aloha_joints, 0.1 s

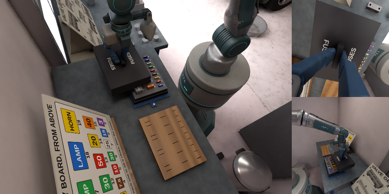R joints -3 15 99 0 65 -97, 536 23 1007, 1 -1 -100, -98 -17 -1, 15. Torso joints 64. Camera 602 475 1524, -19 -45 -88, -96 26 7
[-0.049, 0.259, 1.728, -0.006, 1.142, -1.694, 0.17, 0.064]

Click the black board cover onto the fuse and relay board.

[-0.081, 0.153, 1.870, -0.001, 1.115, -1.654, 0.08, 0.064]
